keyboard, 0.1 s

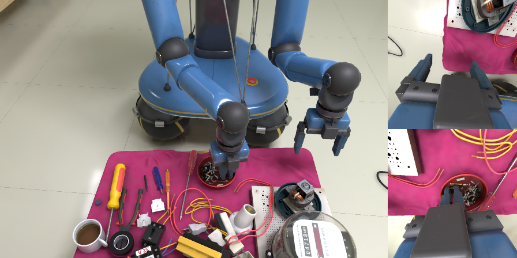R 89 707 497, 0 100 0, -98 0 -20, 10. L 335 631 524, 1 100 -9, -100 2 9, 94. Camera 732, 0 72 69, 100 0 0

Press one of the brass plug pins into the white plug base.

R> a1 r1
